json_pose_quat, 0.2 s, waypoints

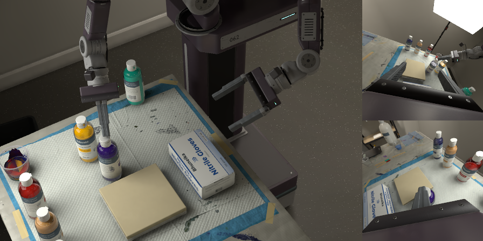R 192 -594 961, 66 -24 -72, -34 -94 0, 0. L 408 -309 1087, -20 -88 -43, -97 13 20, 100. Camera 1376 -936 2306, -60 30 -74, 49 87 -4
{"right": {"position": [0.192, -0.594, 0.961], "rotation": [0.068, 0.912, -0.161, 0.371], "gripper": 0.000}, "left": {"position": [0.408, -0.309, 1.087], "rotation": [0.453, 0.596, -0.599, 0.283], "gripper": 0.100}}

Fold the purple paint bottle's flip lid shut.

{"right": {"position": [0.192, -0.593, 0.949], "rotation": [0.065, 0.913, -0.161, 0.368]}, "left": {"rotation": [0.452, 0.597, -0.599, 0.283]}}
